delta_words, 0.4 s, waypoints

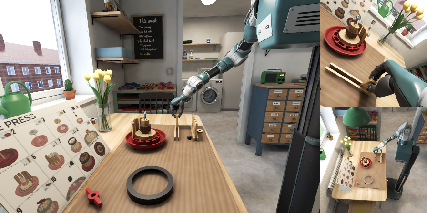R 99 281 894, 0 100 -1, -99 0 12, 8, tips 15 34 124, 24 58 126, 6 57 126, -10 40 66, -21 39 59. Base. Camera 1136, 0 24 97, 100 1 0

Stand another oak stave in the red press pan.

R right 0 close 8t502520493i498490496m500489495r500500497l500500498 B500500500
